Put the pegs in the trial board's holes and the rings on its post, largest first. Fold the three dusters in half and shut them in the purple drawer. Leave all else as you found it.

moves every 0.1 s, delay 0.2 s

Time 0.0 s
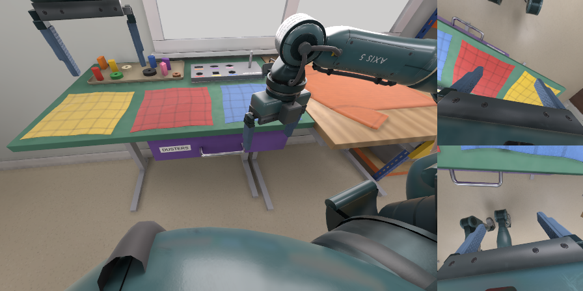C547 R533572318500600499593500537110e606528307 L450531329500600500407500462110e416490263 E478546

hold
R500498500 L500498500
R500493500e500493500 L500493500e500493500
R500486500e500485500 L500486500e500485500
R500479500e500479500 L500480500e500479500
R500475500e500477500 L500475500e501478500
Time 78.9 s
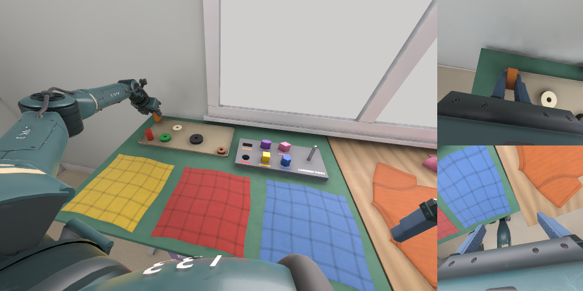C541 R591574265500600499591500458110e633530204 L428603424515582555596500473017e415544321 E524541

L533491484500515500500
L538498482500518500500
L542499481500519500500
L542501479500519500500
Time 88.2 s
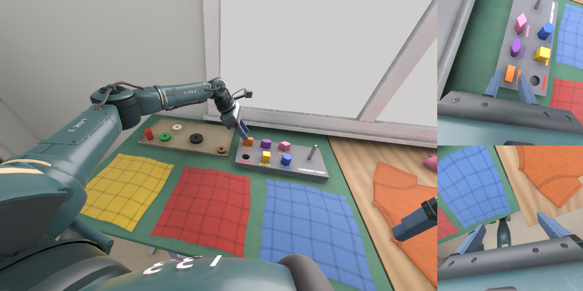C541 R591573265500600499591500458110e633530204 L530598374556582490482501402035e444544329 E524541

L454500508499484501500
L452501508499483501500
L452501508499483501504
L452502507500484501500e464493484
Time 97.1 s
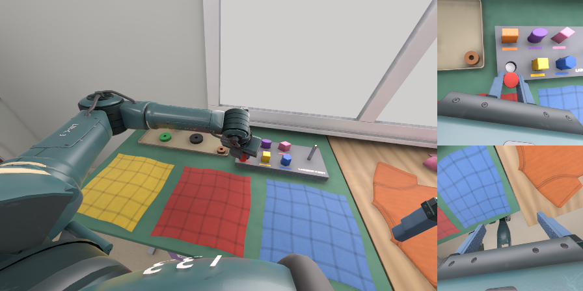C541 R591573265500600499591500458110e633530204 L526601350523587544588500453027e437548328 E524541

L504502508
L502501504
hold
hold
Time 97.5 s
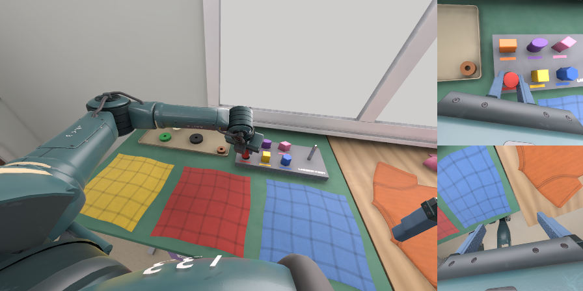C541 R591573265500600499591500458110e633530204 L529602356524587544588500453027e440548328 E524541

L500500500
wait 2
L500501500
L500502500
L500504500
L500505500
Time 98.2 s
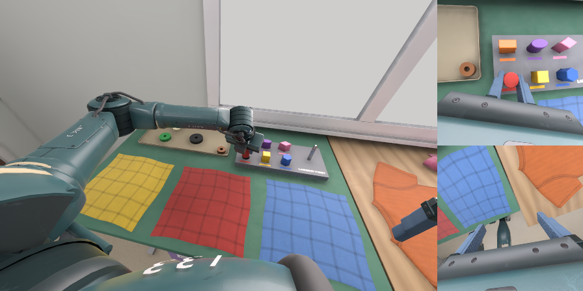C541 R591573265500600499591500458110e633530204 L529603356524587544588500453027e441549328 E524541

L500506500
L500505500
L500505500
L499506500
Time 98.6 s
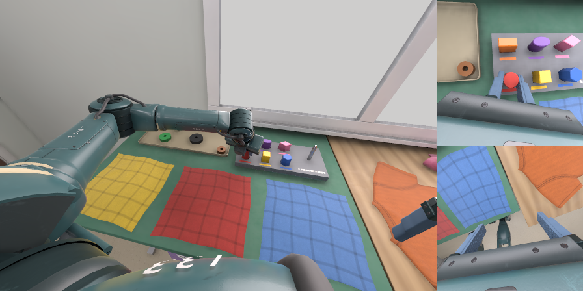C541 R591573265500600499591500458110e633530204 L529605356524587544588500453027e441550328 E524541

L499508500500500501500
L499506500
L499506500
L498506500
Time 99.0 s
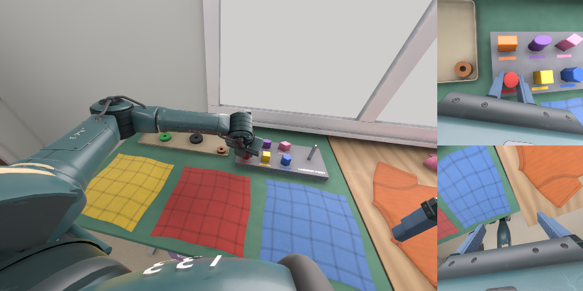C541 R591573265500600499591500458110e633530204 L530607356524586544588500452027e441551328 E524541

L498506500
L498505500
L498506500
L498507500
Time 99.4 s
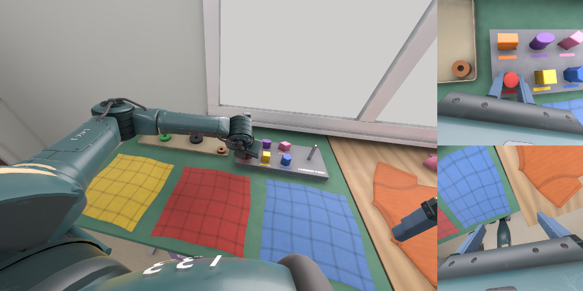C541 R591573265500600499591500458110e633530204 L529609356524586545588500452027e441552328 E524541

L500500500500500500500
L499500500499500501500
hold
hold
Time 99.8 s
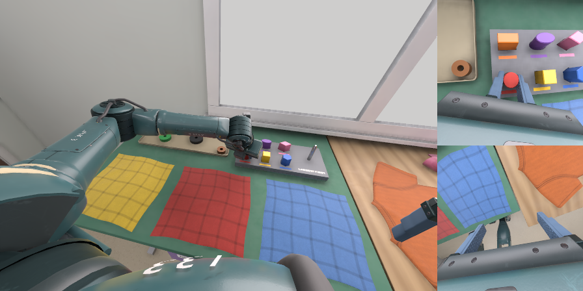C541 R591574265500600499591500458110e633530204 L529609356524586545588500452027e441552328 E524541

hold
hold
L499500500500500501513
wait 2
L500501499
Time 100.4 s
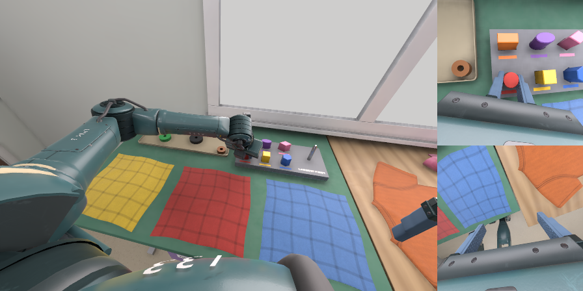C541 R591573265500600499591500458110e633530204 L529609356524586544588500452027e441552328 E524541

hold
hold
L500498500
L500494500
L498486502
